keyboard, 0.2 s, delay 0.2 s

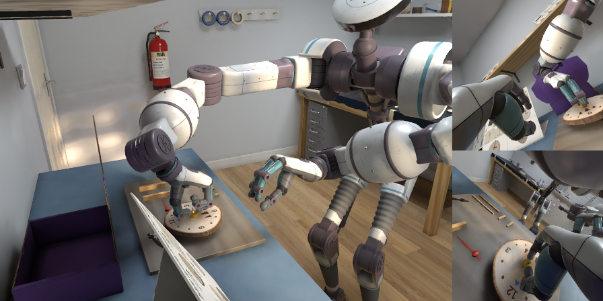R -98 500 804, -1 100 0, 82 1 57, 7, tips 24 38 133, 27 76 135, 9 55 87. L 77 425 753, -65 58 -49, 47 82 34, 31, tips 21 -32 153, 30 -83 155, 6 -84 154. Base. Camera 551, -1 37 93, 100 2 0

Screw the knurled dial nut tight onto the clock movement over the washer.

R> a1 e22 x7 index 0 -1 0
